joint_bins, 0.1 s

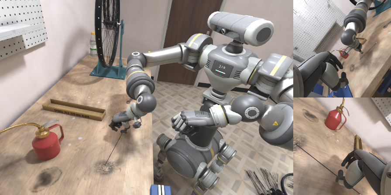R joints 92 31 -91 93 -132 103 -60, 645 -163 916, 0 0 -100, 51 -86 0, 5, tips 14 26 90, 15 52 92, 6 37 62, -8 34 56, -18 33 50. L joints 90 54 -71 119 71 -46 8, 589 69 1070, 29 -19 -94, -49 81 -32, 4, tips 14 -27 91, 15 -51 92, 6 -37 62, -8 -34 55, -18 -33 50. Torso joints 222. Camera 938 215 1413, -64 -55 -54, -71 69 13

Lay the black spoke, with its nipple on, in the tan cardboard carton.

127 128 127 128 127 127 128 16 128 128 128 128 128 128 128 128 128 128 128 128 128 128 128 128 128 128 128 128 128 128 13 128 128 128 128 128 128 128 128 128 128 128 128 128 128 128 128
